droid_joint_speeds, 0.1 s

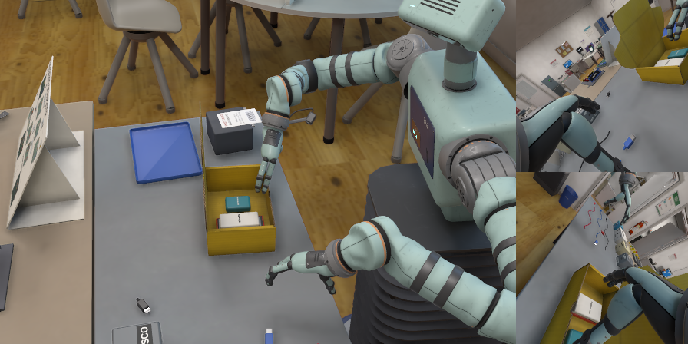R joints 60 43 -41 121 91 -90 28, 442 -40 133, 14 -3 -99, 31 95 2, 81, tips 13 -17 100, 18 93 102, 3 94 103. L joints -6 81 23 132 94 -69 48, 408 332 169, 9 -15 -98, -97 22 -12, 81, tips 12 18 100, 18 -95 101, 3 -96 102. Torso joints 222. Base. Camera 536 1090 1025, -5 -79 -61, -100 6 0

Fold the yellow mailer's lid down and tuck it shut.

[-0.25, -0.01, 0.03, -0.02, -0.17, 0.10, -0.22, 0.00, 0.000, -0.019, -0.014, -0.001, -0.032, 0.008, 0.000, -0.014, 0.002, 0.97, -0.03, -0.83, -0.09, 0.10, 0.44, -0.28, 0.00, -0.011, 0.040, -0.035, 0.000, -0.040, -0.018, 0.000, -0.013, -0.002, -0.004, 0.000, 0.000, 0.00]
